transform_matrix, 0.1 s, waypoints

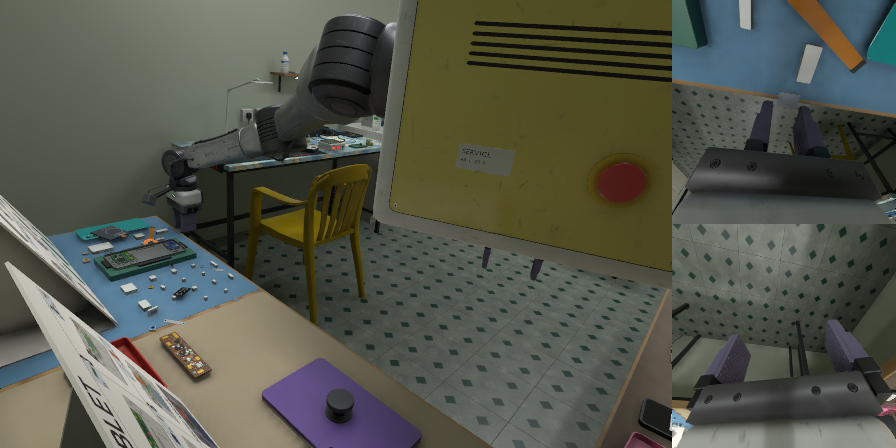R 448 -35 908, 0 0 -100, 0 -100 0, 94. L 309 783 864, 0 0 -100, 36 93 0, 29. Base. Camera -499 28 1310, 87 34 -37, 40 -91 9
right matrix: 1.000 0.000 0.001 0.448 0.000 -1.000 0.000 -0.035 0.001 0.000 -1.000 0.908; gripper: 0.094
left matrix: -0.934 0.357 0.002 0.309 0.357 0.934 -0.001 0.783 -0.002 0.000 -1.000 0.864; gripper: 0.029
base: 0.000 0.000 0.000

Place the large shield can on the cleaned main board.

left matrix: -0.935 0.354 0.001 0.312 0.354 0.935 -0.001 0.782 -0.001 -0.001 -1.000 0.859
